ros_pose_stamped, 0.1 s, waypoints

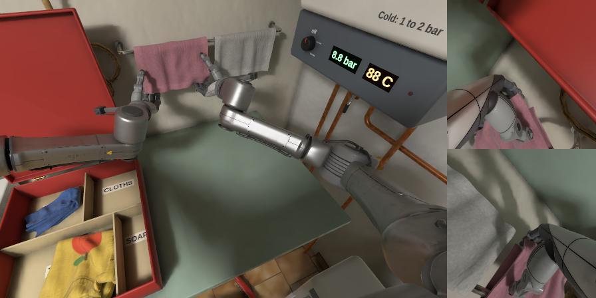R 847 -86 322, 83 36 42, 38 17 -91, 82, tips 11 2 133, 25 100 136, 7 100 135, -12 101 132. L 810 112 305, 90 -13 42, -42 6 91, 64, tips 12 -11 134, 25 -91 136, 7 -91 135, -11 -92 132. Base. Head -12 46. Camera 136 -16 646, 68 -14 -72, -20 -98 0
right_pose: {position: {x: 0.8472, y: -0.0858, z: 0.3221}, orientation: {x: -0.450, y: 0.297, z: -0.462, w: 0.704}}
right_gripper: {position: 0.0823}
right_thumb: {thumb_x: 0.0106, thumb_y: 0.0018, thumb_z: 0.1334}
right_index: {index_x: 0.0250, index_y: 0.1002, index_z: 0.1356}
right_middle: {middle_x: 0.0068, middle_y: 0.1003, middle_z: 0.1352}
right_ring: {ring_x: -0.0116, ring_y: 0.1007, ring_z: 0.1317}
left_pose: {position: {x: 0.8097, y: 0.1120, z: 0.3049}, orientation: {x: 0.407, y: 0.352, z: 0.551, w: 0.638}}
left_gripper: {position: 0.0644}
left_thumb: {thumb_x: 0.0120, thumb_y: -0.0107, thumb_z: 0.1344}
left_index: {index_x: 0.0251, index_y: -0.0914, index_z: 0.1356}
left_middle: {middle_x: 0.0065, middle_y: -0.0914, middle_z: 0.1352}
left_ring: {ring_x: -0.0113, ring_y: -0.0924, ring_z: 0.1315}
base: {forward: 0.0000, left: 0.0000, turn_left: 0.000}
head: {pan: -0.202, tilt: 0.801}

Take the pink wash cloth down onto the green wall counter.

right_pose: {position: {x: 0.8477, y: -0.0856, z: 0.3209}, orientation: {x: -0.447, y: 0.296, z: -0.462, w: 0.707}}
right_gripper: {position: 0.0795}
right_thumb: {thumb_x: 0.0106, thumb_y: 0.0048, thumb_z: 0.1334}
right_index: {index_x: 0.0250, index_y: 0.0983, index_z: 0.1356}
right_middle: {middle_x: 0.0068, middle_y: 0.0973, middle_z: 0.1352}
right_ring: {ring_x: -0.0116, ring_y: 0.0987, ring_z: 0.1317}
left_pose: {position: {x: 0.8100, y: 0.1119, z: 0.3042}, orientation: {x: 0.407, y: 0.353, z: 0.551, w: 0.637}}
left_thumb: {thumb_x: 0.0121, thumb_y: -0.0107, thumb_z: 0.1344}
left_index: {index_x: 0.0250, index_y: -0.0910, index_z: 0.1356}
left_middle: {middle_x: 0.0065, middle_y: -0.0910, middle_z: 0.1352}
left_ring: {ring_x: -0.0112, ring_y: -0.0918, ring_z: 0.1315}
base: {forward: 0.0008, left: 0.0001, turn_left: 0.000}
head: {pan: -0.195, tilt: 0.803}
